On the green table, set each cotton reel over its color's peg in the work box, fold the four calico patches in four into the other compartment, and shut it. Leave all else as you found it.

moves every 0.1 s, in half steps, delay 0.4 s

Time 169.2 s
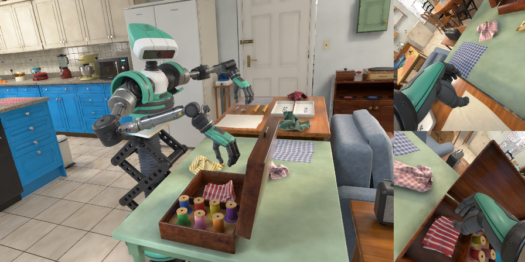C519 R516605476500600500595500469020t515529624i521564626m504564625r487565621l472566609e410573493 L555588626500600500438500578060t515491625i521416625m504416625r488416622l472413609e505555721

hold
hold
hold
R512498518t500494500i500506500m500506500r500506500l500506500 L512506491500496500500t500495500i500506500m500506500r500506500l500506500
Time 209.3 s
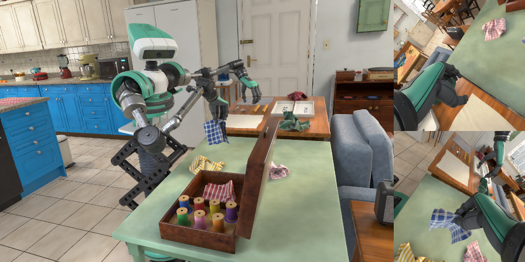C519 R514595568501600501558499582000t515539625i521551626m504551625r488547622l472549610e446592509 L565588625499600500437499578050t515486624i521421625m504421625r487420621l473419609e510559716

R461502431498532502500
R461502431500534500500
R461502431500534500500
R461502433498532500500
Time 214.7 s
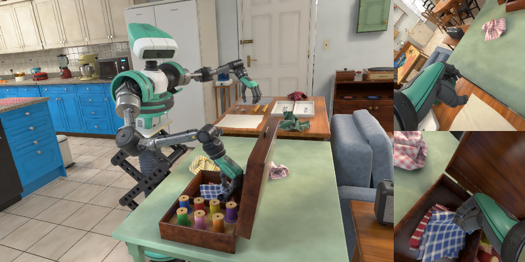C519 R516628464481598507591521465005t515536624i521556626m504558625r487559623l471558610e427589500 L565588625499600500437499578050t515486624i521421625m504421625r487420621l473419609e510558716

hold
hold
hold
hold
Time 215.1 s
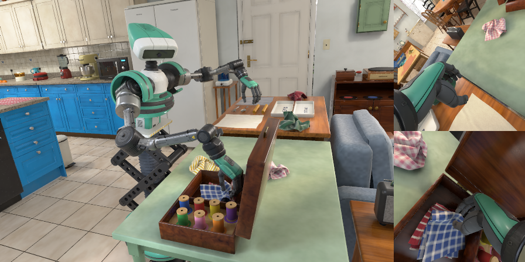C519 R516628463481598507591521465020t515529624i521564625m504564625r487565622l472567609e427589500 L565588625499600500437499578050t515486624i521421625m504421625r487420621l473419609e510558716

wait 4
R505496497498500492500
R511492496495500485500
R515478495492500479500
R513462493492500479500
R508446498492500483500
R501440506495500487500
R496444521496498493500
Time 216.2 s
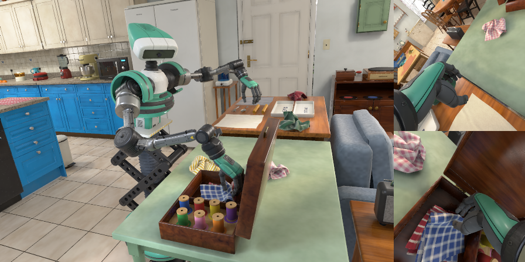C519 R518627463488599505592513464020t515529624i521564625m504564625r487565622l472567609e426590500 L565588625499600500437499578050t515486624i521421625m504421625r487420621l473419609e510558716

R490454539499494496500
R486462550500492498500
R485466554500492500500
R485470556500494500500
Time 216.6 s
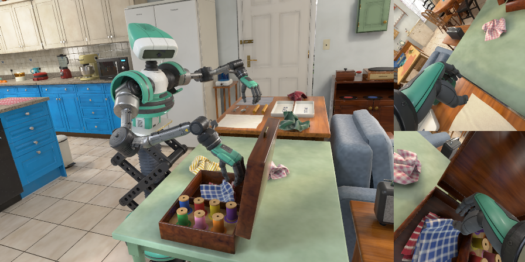C519 R520616463499600500593501464020t515529624i521564625m504564625r487565622l472567609e422589500 L565588625499600500437499578050t515486624i521421625m504421625r487420621l473419609e510558716

R485472556502492502500
R485472556502492502500
R485470554500492500500
R483470557500492500500
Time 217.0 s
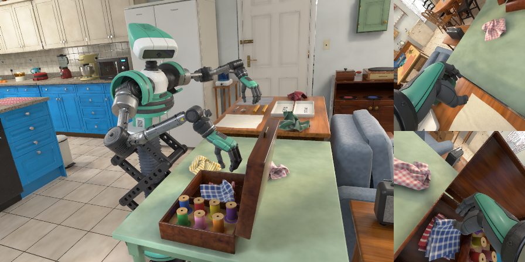C519 R517609474500600499595500469020t515529624i521564625m504564625r487565622l472567609e417588499 L565588625499600500437499578050t515486624i521421625m504421625r487420621l473419609e510558716

R485470556502492500500
R486474552502494502500
R487476546500494500500e492490493
R491480537500494500500
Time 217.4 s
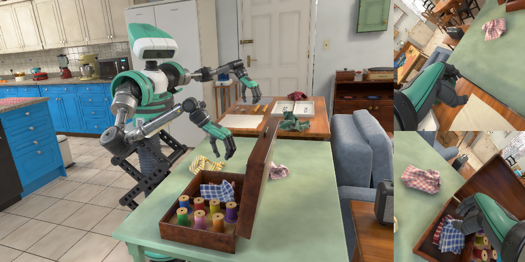C519 R514603485500600499597500474020t515529624i521564625m504564625r487565622l472567609e413587498 L565588625499600500437499578050t515486624i521421625m504421625r487420621l473419609e510558716

R493486526
R497490513
hold
hold
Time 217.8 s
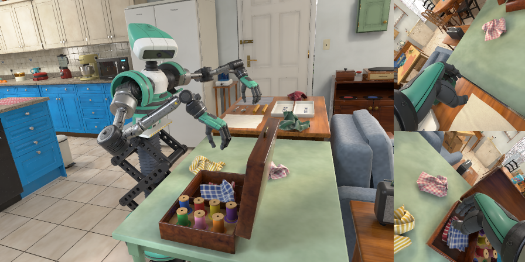C519 R511597496500600499598500479020t515529624i521564625m504564625r487565622l472567609e411586498 L565589625499600500437499578050t515486624i521421625m504421625r487420621l473419609e510559716

hold
hold
hold
hold
Rt500499500i500502501m500501500
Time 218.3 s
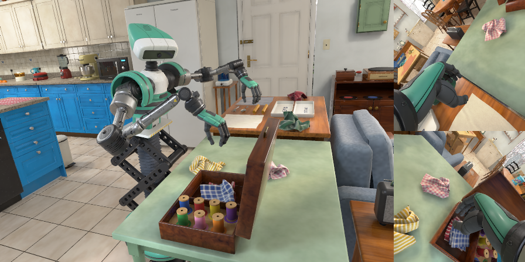C519 R511596498500600500598500480020t515529624i521564625m504564625r487565622l472567609e411585497 L565588625499600500437499578050t515486624i521421625m504421625r487420621l473419609e510559716

Rt499491502i501512503m500507502r500495497l501499500
Rt499476502i501525503m501521503r501482484l504488495
Rt500466500i502534499m502532502r502475465l507474479
Rt501469497i502527496m502532498r503482457l506475461
Ri501515496m501521497r501495468l502488459
Rr500501482l500499475
Rr500500494l500500493
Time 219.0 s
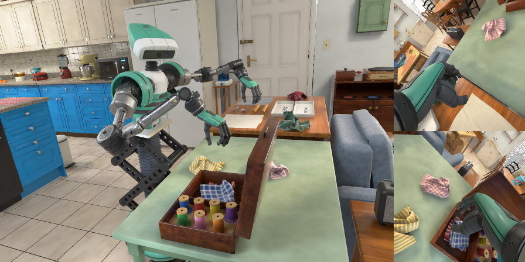C519 R511596498500600500598500480054t514513627i522585629m504579628r488550610l475558606e411585497 L565588625499600500437499578050t515486624i521421625m504421625r487420621l473419609e510559716

Rr500501496l500500498
R497502503500496500500t500510501i500496500m500495500l500500498 L490502492t500495500i500505500m500505500r500505500l500504500
R491506508500490500500t500516501i500490500m500489500r500501498l500501498 L475506477500498500500
R485508515500484500500t500515501m500488500 L454512457500496500500t500495500i500505500m500505500r500505500l500504500
